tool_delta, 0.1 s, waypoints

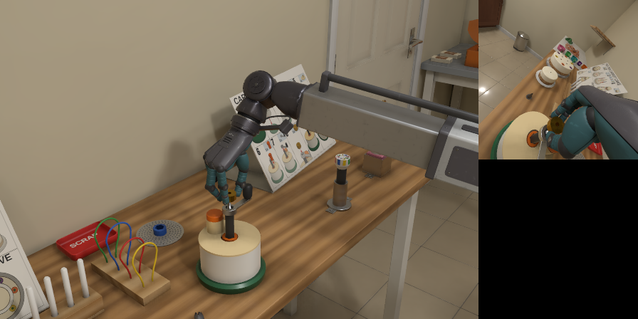R -31 546 953, 1 100 0, -76 0 -65, 23, tips 16 27 122, 24 64 123, 6 65 122, -7 29 64, -17 31 57. Base. Camera 1635, -1 44 90, 100 2 0

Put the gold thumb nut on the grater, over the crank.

R500500500500500500486t502515496i499492498m500494498r500500498l501500501 B499500500
